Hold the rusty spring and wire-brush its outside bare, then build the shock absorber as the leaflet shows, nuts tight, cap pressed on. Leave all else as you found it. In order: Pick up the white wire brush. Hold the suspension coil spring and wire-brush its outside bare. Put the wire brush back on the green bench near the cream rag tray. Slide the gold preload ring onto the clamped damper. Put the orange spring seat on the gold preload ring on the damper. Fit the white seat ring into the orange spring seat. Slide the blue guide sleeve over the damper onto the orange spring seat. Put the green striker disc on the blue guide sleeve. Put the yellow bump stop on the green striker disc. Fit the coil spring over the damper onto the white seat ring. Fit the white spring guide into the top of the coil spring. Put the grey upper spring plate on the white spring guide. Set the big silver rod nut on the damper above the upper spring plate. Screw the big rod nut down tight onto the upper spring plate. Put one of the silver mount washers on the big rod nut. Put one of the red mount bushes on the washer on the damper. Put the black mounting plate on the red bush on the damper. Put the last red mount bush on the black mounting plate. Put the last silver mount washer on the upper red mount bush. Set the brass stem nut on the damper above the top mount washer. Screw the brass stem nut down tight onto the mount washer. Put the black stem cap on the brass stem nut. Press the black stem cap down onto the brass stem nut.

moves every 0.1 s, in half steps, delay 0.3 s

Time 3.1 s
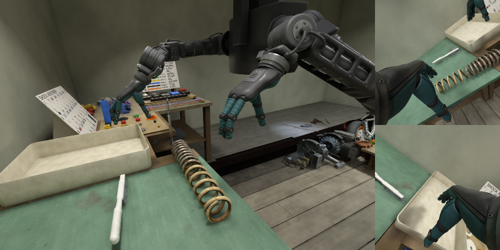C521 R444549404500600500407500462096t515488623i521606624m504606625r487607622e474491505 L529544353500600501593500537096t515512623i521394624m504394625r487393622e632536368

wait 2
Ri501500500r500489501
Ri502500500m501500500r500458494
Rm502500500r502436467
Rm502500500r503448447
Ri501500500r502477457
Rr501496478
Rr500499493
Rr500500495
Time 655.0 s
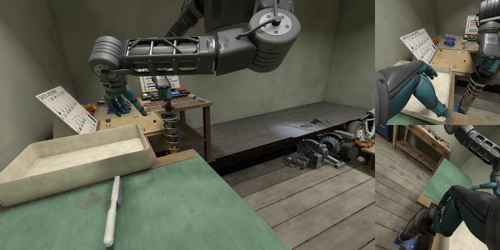C521 R472547441500600501524501403008t518531606i518563608m506545562r490543556e460488553 L449540394530587540579500439091t515506624i521401625m504400625r487401621e541496356

R504500499499610501500
R504500499499610501500
R504500499499610501500e591562422
R504500499499612501500
R499498499501600501500t502508497i501495499
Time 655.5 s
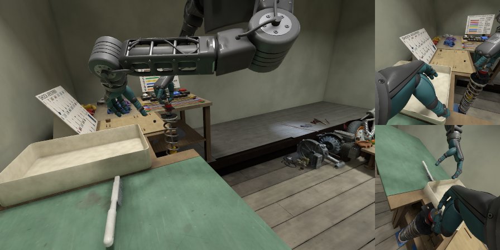C521 R471547442500600500428500431008t517531606i518563608m506545562r490543556e488509548 L449540394530587540579500439091t515506624i521401625m504400625r487401621e541496356

R500498500501580501500e556522420
R500498500501554501500i501494498
Rt501509496i501493497
Ri501492496
R499500499500502500500
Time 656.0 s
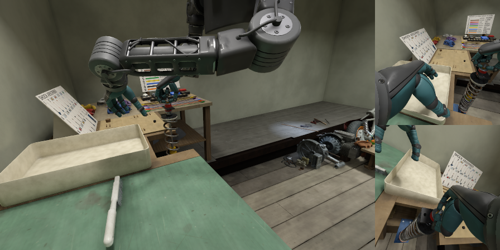C521 R472547442500600499401500510002t517534606i519558606m506545562r490543556e505517529 L450540394530587540579500439091t515506624i521401625m504400625r487401621e541497356

hold
hold
Rt500505498i500496498
Rt501500500i500499500
Rt500498500i500502500
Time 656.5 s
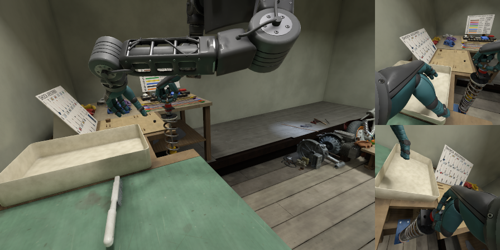C521 R472547442500600500401500516002t517534606i519558607m506545562r490543556e506517527 L449540394530587540579500439091t515506624i521401625m504400625r487401621e541497356

Rt500495502i500504500
Rt500492501i499508500m500499503r500499502
Rt500494501m500499506r500499505
Rt500498499r500499505
Rm500500506r500499506
Rm500500506r500499505
Ri499500501r500499504
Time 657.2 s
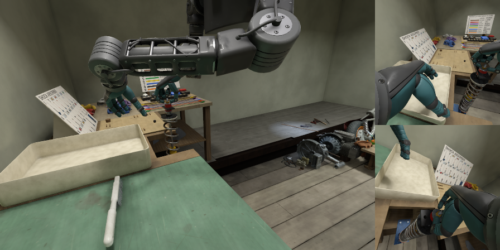C521 R472547442500600500401500516013t517526607i518566607m506544567r490542559e506517527 L449540394530587540579500439091t515506624i521401625m504400625r487401621e541497356

R500500500500488500500
R500502500500466500500m500500502
R499504501500440500500m500499502
R499504499500418500500e436474577
R500502497500406500500
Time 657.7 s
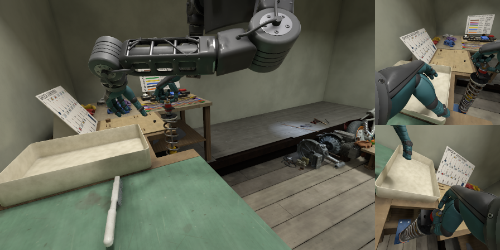C521 R472547442500600500400500505013t517527606i517566608m506544573r490541565e504517531 L449540394530587540579500439091t515506624i521401625m504400625r487401621e541497356

R500502497500402500500
R500500497500410500500
R499500499499428499500e433454543
R500500500499454499500t501505501i501495500
R500500500
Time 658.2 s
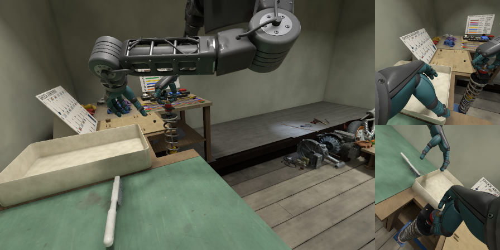C521 R472547441499600500429500430012t517528606i517566608m506543575r490541565e486507550 L449540394530587540579500439091t515506624i521401625m504400625r487401621e541497356

Rt500504500i500495500m500501500
Rt500501499i500496498m500501499
R500502500500500500500t501509495i502489493m500500497r500500498
R500502500t502516491i504483489m500500497r500500497
R500502500501510499500t502519490i504481488m500500497
R500500500500532500500t502520490i504480488m500500497r500500497
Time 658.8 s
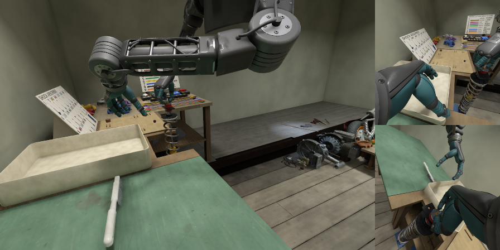C521 R472547441500600500445499417008t517530607i518563609m506544574r490541565e480503554 L449540394530587540579500439091t515506624i521401625m504400625r487401621e541497356

R501500501500556500500m500500497r500500497
R501500501500576500500t503520490m500500497
R500500503500588500500t504518491i503482489m500500497r500500497e571544436
R500500503501592501500t505520490i503480488m500500497
R499498501501584501500t505517490i503487492m500500497r500501497
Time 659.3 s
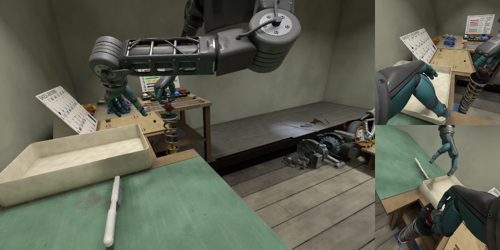C521 R471547441500600500423500436007t516531606i519563608m506544569r490541561e490510547 L449540394530587540579500439091t515506624i521401625m504400625r487401621e541497356

R501498501500566500500t504518490i503487492m500500497
R501500501500544500500
R501500501501520501500i503486491m500501498r500501499
hold
hold
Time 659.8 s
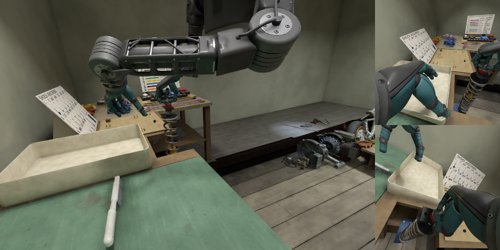C521 R472547442500600499400500503002t515533606i519557606m506544564r490542557e505517531 L449540394530587540579500439091t515506624i521401625m504400625r487401621e541496356

Rt504513492i502489493
Rt501504498i500496498
Rt499499500i499501500
Rt499496501i499503500
R499500501t499494501i499505500
Rt502493500i499508501m500499505r500498504
Rt503494500i499506501m500500506r500499505
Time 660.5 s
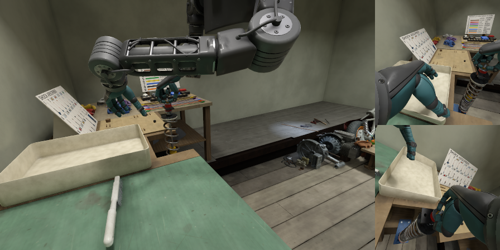C521 R472547442500600500400500507003t514533606i519558607m506545563r490542556e505517530 L449540394530587540579500439091t515506624i521401625m504400625r487401621e541497356

Rt503498500m500500506r500500506
Rt502501500m500500506r500499506
Rm500499505
R500500500500496500500r500499503
R500500500500474500500m500500502e476494527
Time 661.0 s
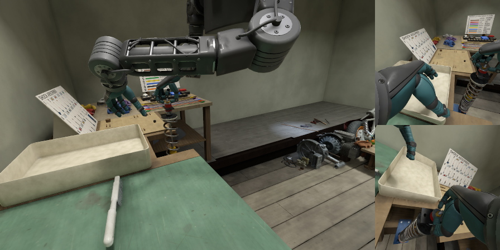C521 R472547442500600500400500507014t517526607i518566607m506544569r490541562e505517530 L449540394530587540579500439091t515506624i521401625m504400625r487401621e541497356

R500502500500448500500m500500502
R499502499500418500500m500500502
R499502496500396500500m500500502e416456588
R500502497501388499500
R500502497500390497500
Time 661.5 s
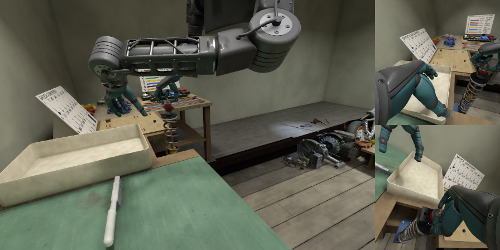C521 R472547442500600500402500480012t517527607i518566607m506543573r490540566e497514540 L449540394530587540579500439091t515506624i521401625m504400625r487401621e541497356

R501502499499408499500e417438544
R500500500499432499500t499505500i500495500m500500499
R499500499499462499500t500505500
hold
Rt500498500i500495500
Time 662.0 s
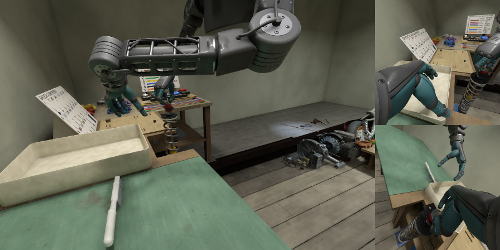C521 R472547441499600500459500409012t518528606i518566607m506543575r490540566e475499555 L449540394530587540579500439091t515506624i521401625m504400625r487401621e541497356

hold
Ri500495500
Ri500495500
Ri500495500
Ri500495500
